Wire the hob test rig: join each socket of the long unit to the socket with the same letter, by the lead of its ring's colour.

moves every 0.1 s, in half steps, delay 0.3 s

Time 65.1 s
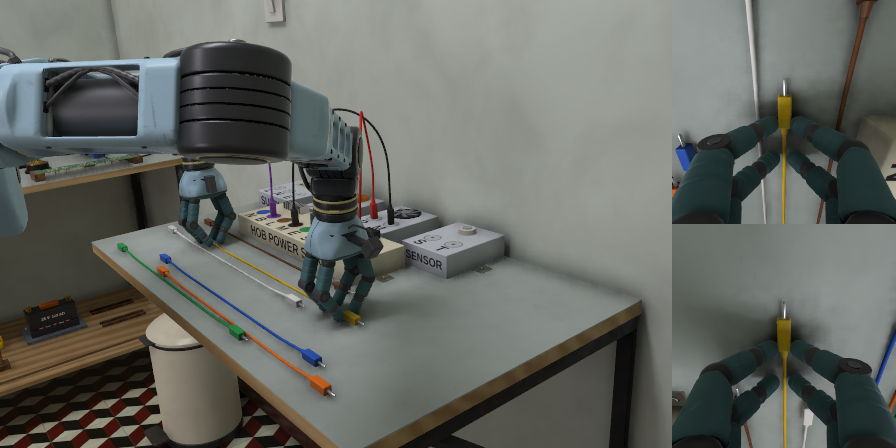C518 R495596457496600506420500440009t518488631i519513631m481512631r481488631e479516384 L432596542504600494580500560010t519513631i519487631m481489631r481511631e358522564

R489458498472500480500 L495458490528500520500
R489462498468500476500t500502499 L494462489532500524500
R487466496464500474500i500497499 L494466489536500526500
R488470495462500473500 L492470488538500527500
R487476493462500473500t499502499 L491476486538500527500
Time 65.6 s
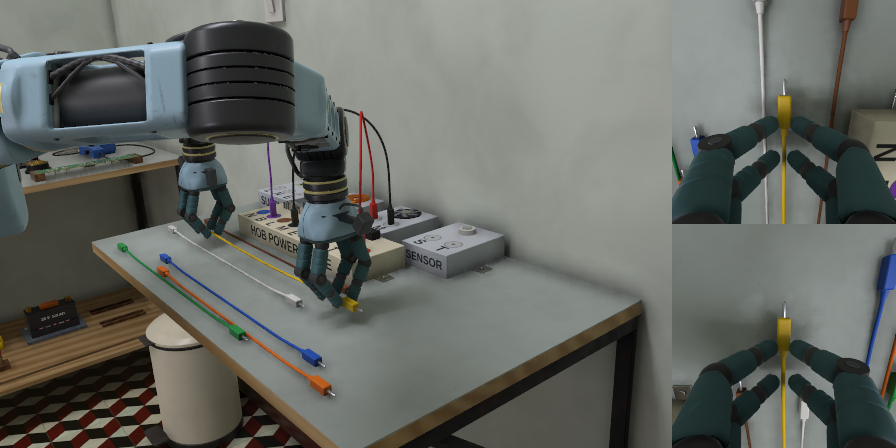C518 R494589457506599492420500440009t519487631i519513632m481512631r481488631e480511390 L431589541494599508580500560010t519513631i519487631m481489631r481511631e366518562

R487480491462500473500 L490480485536500528500
R487484491464500472500 L488484486536500528500e573482454
R485488489462500473500e496488575 L488488486538500527500e572474449
R485492489464498472500t500502500 L487492488538500527500e567470445
R487494488464498472500 L487494488536500526500e567474440
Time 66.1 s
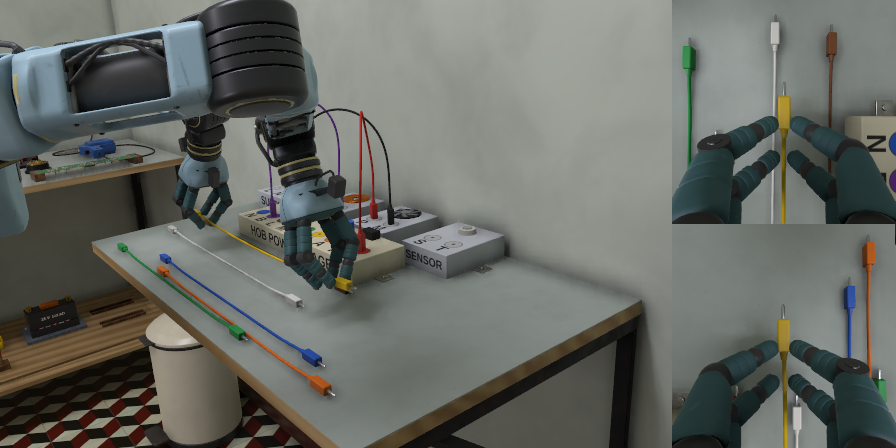C518 R492584455523592468420500440009t518488631i519513632m481512631r481488631e481507400 L430584539477592532580500560009t519513631i519487631m481489631r481511631e377515557

R488496489467500474500i500496498 L488496489532500524500e559474440
R490498490471500478500 L490498490529500522500e550478443
R491500492477500484500t501502499 L490500493523500516500e542490452
R493500493483500486500 L491500495517500514500e531500464
R494500495488500492500 L493500496512500508500
